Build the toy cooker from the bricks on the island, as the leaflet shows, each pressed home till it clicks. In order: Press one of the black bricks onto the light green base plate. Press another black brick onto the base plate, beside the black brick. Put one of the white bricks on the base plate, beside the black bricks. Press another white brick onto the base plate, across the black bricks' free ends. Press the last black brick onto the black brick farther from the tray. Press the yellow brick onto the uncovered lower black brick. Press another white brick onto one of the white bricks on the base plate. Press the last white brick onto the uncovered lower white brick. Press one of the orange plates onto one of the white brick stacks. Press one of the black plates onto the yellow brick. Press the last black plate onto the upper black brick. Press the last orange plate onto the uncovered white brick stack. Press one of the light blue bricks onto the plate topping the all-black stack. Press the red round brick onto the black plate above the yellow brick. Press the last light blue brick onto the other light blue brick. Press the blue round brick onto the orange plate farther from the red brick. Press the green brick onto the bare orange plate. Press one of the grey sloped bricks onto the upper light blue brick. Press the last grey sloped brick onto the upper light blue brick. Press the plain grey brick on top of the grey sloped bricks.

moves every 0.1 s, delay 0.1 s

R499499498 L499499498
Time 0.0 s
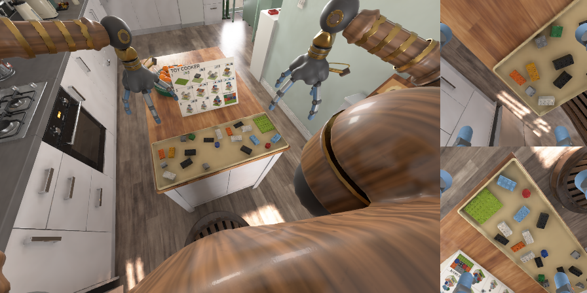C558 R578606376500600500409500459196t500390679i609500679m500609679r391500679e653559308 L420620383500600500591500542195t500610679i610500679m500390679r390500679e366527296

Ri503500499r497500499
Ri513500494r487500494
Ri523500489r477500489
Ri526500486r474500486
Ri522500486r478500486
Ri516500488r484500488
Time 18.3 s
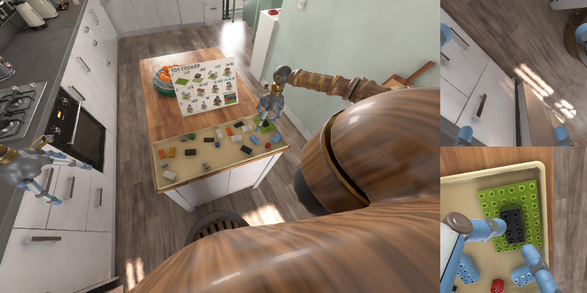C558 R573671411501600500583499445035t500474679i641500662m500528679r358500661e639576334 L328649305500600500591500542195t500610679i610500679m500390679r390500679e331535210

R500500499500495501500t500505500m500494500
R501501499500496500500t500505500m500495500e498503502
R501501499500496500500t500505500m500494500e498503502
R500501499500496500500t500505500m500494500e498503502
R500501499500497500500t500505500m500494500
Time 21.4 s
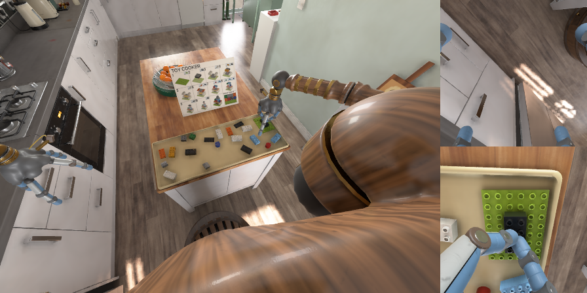C558 R572677412500600501592501460000t500495677i636500666m500509679r368500669e638580335 L328650305500600500591500542195t500610679i610500679m500390679r390500679e331536211

R501486498
R500476498
R500477498
R501488498
hold
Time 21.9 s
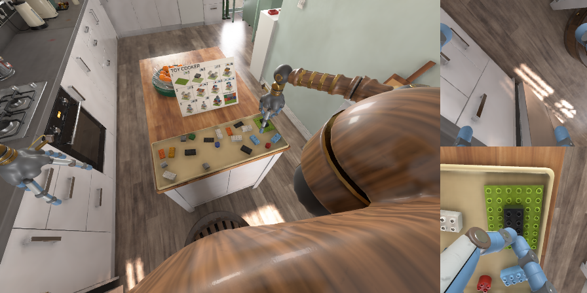C558 R572669411500600501592500460000t500493678i636500666m500508679r368500669e639575334 L328649305500600500591500542195t500610679i610500679m500390679r390500679e331535210

R500500500
hold
hold
R496499496r495500496
R490499493500499500500t500501499i505500496m500497498e497505503
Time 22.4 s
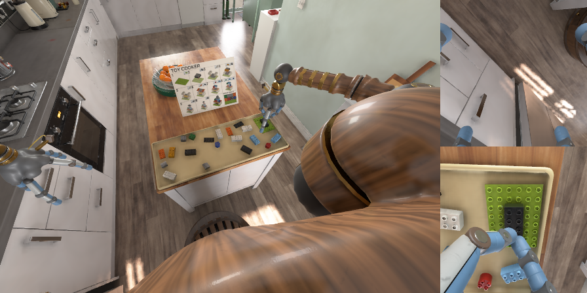C558 R572669411500600500592500460000t500493678i636500666m500508679r368500669e639574334 L328649305500600500591500542195t500610679i610500679m500390679r390500679e331535210

R481500490500497500500t500494500i508500493m500504499r488500490
R473501487500497500500t500497500i509500492m500503499r489500492
R465501483500496500500t500492500i508500493m500508500
R460501480500495500500t500497501i508500493m500504501r495500496
R456501478500495500500t500492501i505500496m500508501r495500495
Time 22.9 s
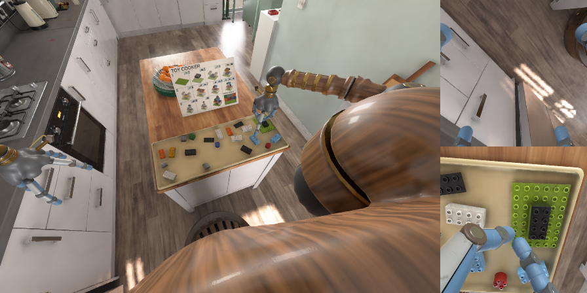C558 R560669405500600500594500465004t500488678i641500662m500512678r360500662e636576337 L328650305500600500591500542195t500610679i610500679m500390679r390500679e330535210

R455501477500495500500t500497500i503500497m500503500r496500496
R455501477500494500500t500493500m500508500e480509520
R455501477500494501500t500499500m500502500r495500496
R455501477500495501500t500494500m500507500r495500496
R455501477500495500500t500498500m500503500
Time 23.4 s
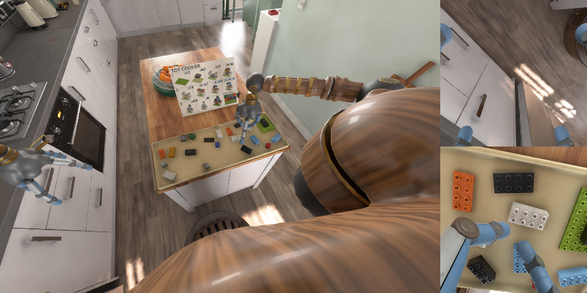C558 R536670394500600501597500475021t500480679i646500657m500520679r359500662e627579347 L328650305500600500591500542195t500610679i610500679m500390679r390500679e331535210

R454501477500494500500t500492500m500508500
R455501478499494501500t500498500m500503500e467511523
R455501478499495501500t500493500m500507500e466512522
R455501477500495500500t500498500m500503501e464511522
R455502477500494500500t500492500m500508500
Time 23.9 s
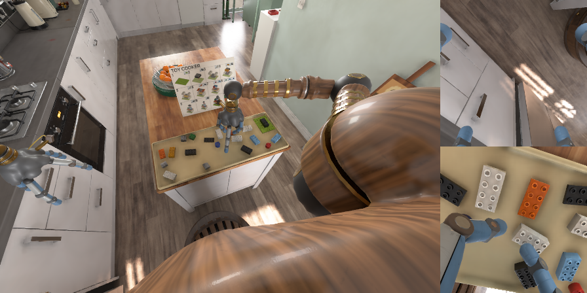C558 R511671382500600500599500484033t500474679i646500657m500526678r354500658e611583359 L328650305500600500591500542195t500610679i610500679m500390679r390500679e331535210

R455502477500494501500t500498500m500503500
R455501478500494501500t500493500m500507500
R456501477500494501500t500490500m500511500
R456501477500495500500t500489500m500512500
R456501478500495500500t500492500
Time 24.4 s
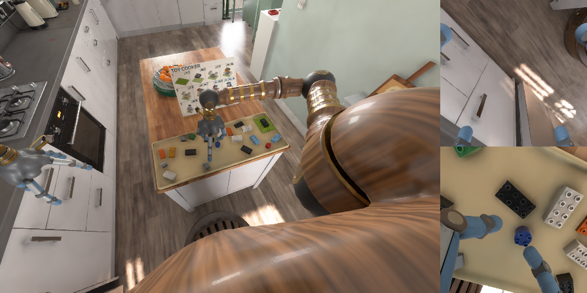C558 R486672370500600500600500495052t500464679i646500657m500535679r354500658e589586370 L328650305500600500591500542195t500610679i610500679m500390679r390500679e331535209

R457501479500495501500m500504500e454509510
R459501479500495501500e457510507
R466501482500495501500e463507505
R473501485500496501500e469505503
R481500490500498501500
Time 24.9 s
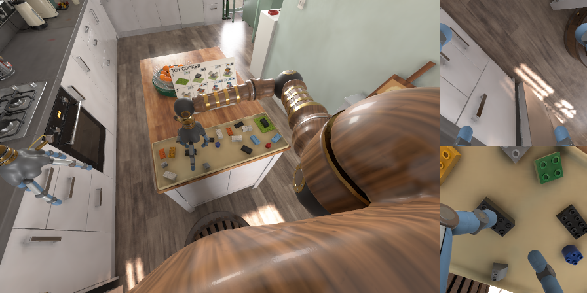C558 R463673359501600500600499505068t500456679i646500657m500543679r354500658e565590376 L328650305500600500591500542195t500610679i610500679m500390679r390500679e331535209

R488499494500499501500
R496499497
R500499498
hold
hold
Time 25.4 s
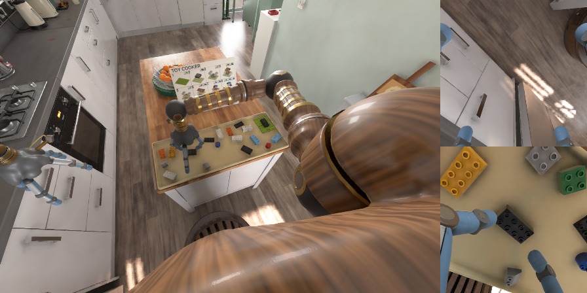C558 R457673356500600500600500507068t500456679i646500657m500543679r354500658e558591376 L329650305500600500591500542195t500610679i610500679m500390679r390500679e331535209

hold
hold
hold
R502499500
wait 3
R502505499
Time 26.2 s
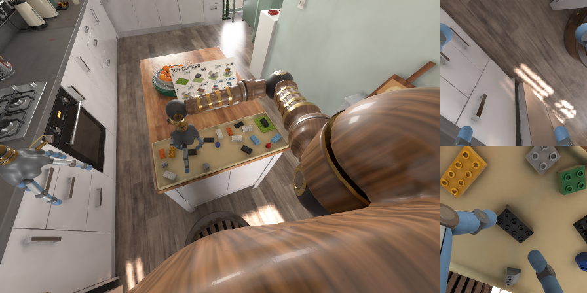C558 R457673356500600500600500507068t500456679i646500657m500543679r354500658e559591376 L329650305500600500591500542195t500610679i610500679m500390679r390500679e331535209

R502511500500499500500
R502514500
R501513500
R501512500
R501510499
